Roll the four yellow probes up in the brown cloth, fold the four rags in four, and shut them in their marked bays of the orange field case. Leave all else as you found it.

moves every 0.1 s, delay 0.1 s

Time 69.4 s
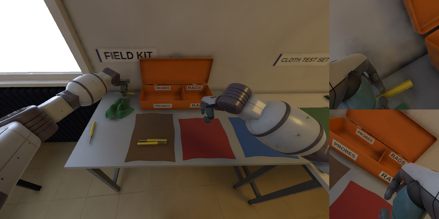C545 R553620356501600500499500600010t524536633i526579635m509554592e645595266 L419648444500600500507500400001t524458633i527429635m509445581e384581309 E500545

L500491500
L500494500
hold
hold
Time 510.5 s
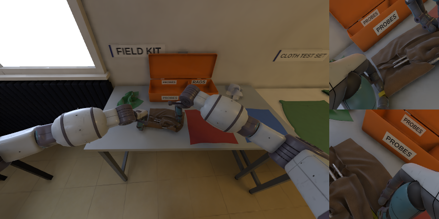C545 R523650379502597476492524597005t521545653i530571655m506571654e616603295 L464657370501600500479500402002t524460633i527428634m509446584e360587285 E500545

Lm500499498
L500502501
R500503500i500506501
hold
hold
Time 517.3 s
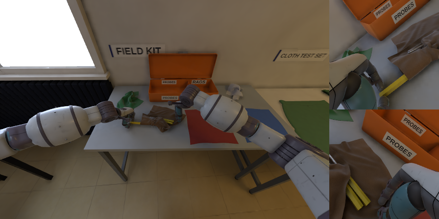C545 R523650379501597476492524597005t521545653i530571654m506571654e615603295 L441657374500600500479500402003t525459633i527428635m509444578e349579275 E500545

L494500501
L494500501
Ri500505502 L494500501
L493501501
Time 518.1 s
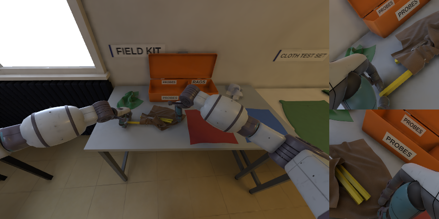C545 R523650379501597476492524597005t521545653i530571655m506571654e616603295 L436657375500600500480500402003t526459633i527428635m509444578e347578272 E500545

L494501501
Ri500505501 L493500501
L493500501
L493500501
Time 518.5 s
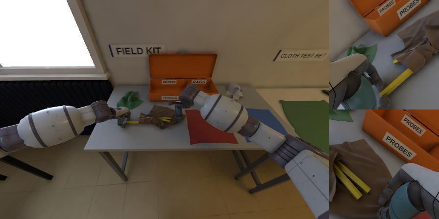C545 R523650379501597476492524597005t521545653i530571655m506571654e616603295 L434657375500600500479500402003t526459633i527428635m509444578e346577271 E500545

L494501501
L494500501t498496499
L494500501
L494500501
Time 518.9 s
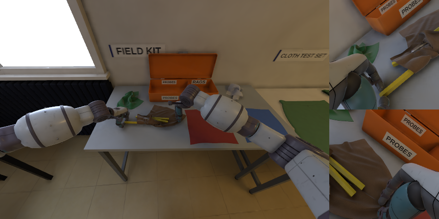C545 R523650379501597476492524597005t521545653i530571655m506571654e616603295 L431657375500600500479500402003t525459633i527428635m509444578e345576270 E500545

L494501501
L494500501e497494498
Ri500504501 L494500501
L493500501
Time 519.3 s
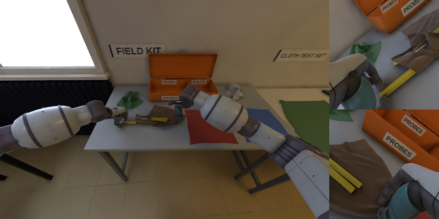C545 R523650379501597476492524597005t521545653i530571655m506571654e616603295 L429657376500600500479500402003t525459634i527428635m509444578e345575269 E500545

L493502500
L493501501
L494500501
L494500501
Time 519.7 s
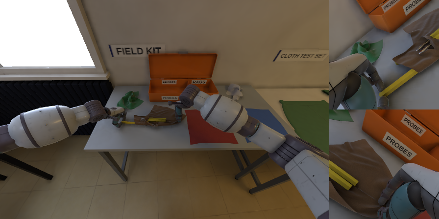C545 R523650379501597476492524597005t521545653i530571655m506571654e616603295 L426657376500600500479500402003t525459634i527428635m509444578e344574268 E500545

L494500501
L494501501
L494501501
L494501501
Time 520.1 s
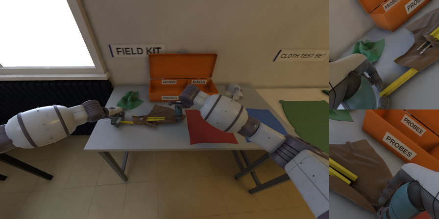C545 R523650379501597476492524597005t521545653i530571655m506571654e616603295 L424657376500600500479500402003t525459634i527428635m509444578e343573267 E500545

L494500501
L494500501
L494500501
L494501501
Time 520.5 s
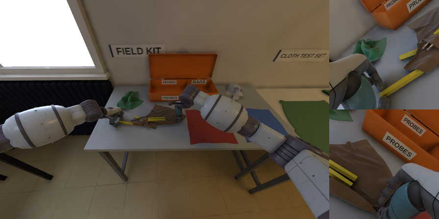C545 R523650379501597476492524597005t521545653i530571655m506571654e616603295 L422657376500600500479500402002t524459634i527428635m509444578e342573266 E500545

L494501501
L494500501
L494500501
L494500501
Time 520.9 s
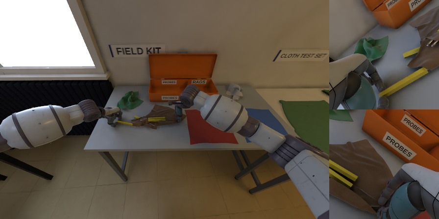C545 R523650379501597476492524597005t521545653i530571655m506571654e616603295 L419657377500600500479500402002t524459634i527428635m509444578e342572265 E500545

L495501501
L495501501
Ri500503501 L494500501
L493500501
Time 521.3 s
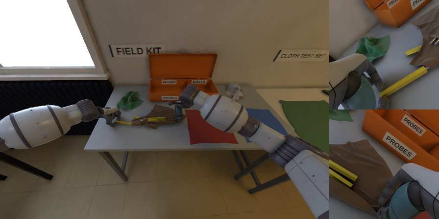C545 R523650379501597476492524597005t521545653i530571655m506571654e616603295 L417657377500600500479500402002t524459634i527428635m509444578e341572264 E500545

L494500501
L494501501
L494500501
L493500500
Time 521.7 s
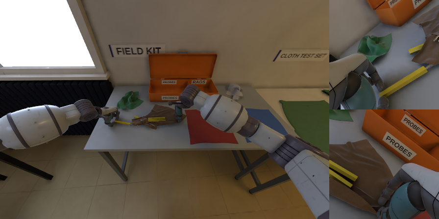C545 R523650379501597476492524597005t521545653i530571655m506571654e616603295 L414657377500600500479500402002t524459634i527428635m509444578e341571263 E500545

L494500500
L494501501
L494501501
L494500501
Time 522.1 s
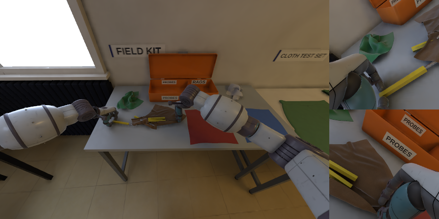C545 R523650379501597476492524597005t521545653i530571655m506571654e616603295 L412657377500600500479500402002t524459634i527428635m509444578e340570262 E500545

L494500501
Ri500504501 L495500501
L494500501
L494500501
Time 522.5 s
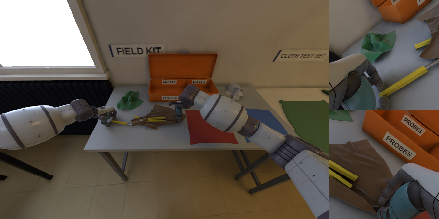C545 R523650379501597476492524597005t521545653i530571655m506571654e616603295 L409657378500600500479500402002t524459634i527428635m509444578e339570262 E500545

L494501501
L494501501
L495501501
L496500501
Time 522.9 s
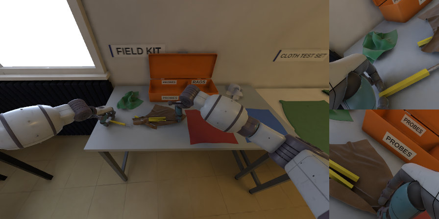C545 R523650379501597476492524597005t521545653i530571654m506571654e616603295 L407657378500600500479500402002t523459634i527429635m509444578e339569261 E500545

hold
hold
hold
hold
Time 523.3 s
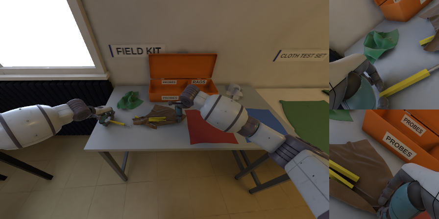C545 R523650379501597476492524597005t521545653i530571654m506571654e616603295 L406657378500600500479500402002t523459634i527429635m509444578e339569261 E500545

hold
Ri500503502
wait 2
Ri500504501 Lt502496498
hold
